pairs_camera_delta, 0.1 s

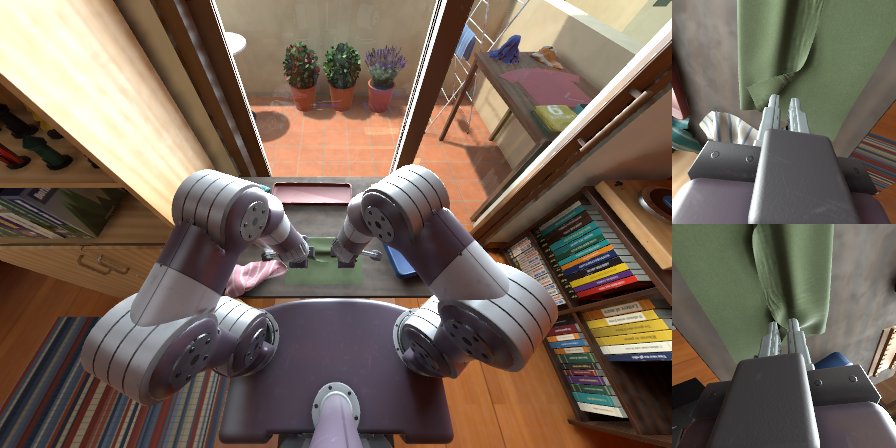R 30 107 768, 0 24 97, -1 -97 24, 14. L -110 106 766, 0 23 97, 0 97 -23, 14. Base. Head 0 57. Camera 760, 0 -54 -84

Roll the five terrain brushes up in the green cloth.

R: position x=+0 y=-9 z=-9 rotation rx=-4.6 ry=+0.1 rz=+0.0 | L: position x=+0 y=-9 z=-9 rotation rx=-4.6 ry=-0.2 rz=+0.1 grip=+1 | base forward=+0 left=+0 turn_left=+0.0 | head pan=-0.1 tilt=+0.0
